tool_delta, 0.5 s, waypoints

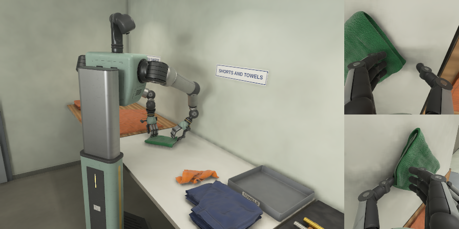R 61 685 1603, -56 80 -22, -74 -61 -28, 31, tips 0 -25 145, 23 24 146, 0 24 146, -23 24 147. L -137 685 1667, 4 100 -4, -55 5 83, 67, tips 0 43 145, 23 -42 147, 0 -41 146, -23 -42 147. Base. Camera 722, 1 30 95, 100 -5 0

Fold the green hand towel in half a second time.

R500511501500500500501t500500500i500500500m500501500r500500500 L500500500500500500501t500500500i500500500m500500500r500500500 B500500500
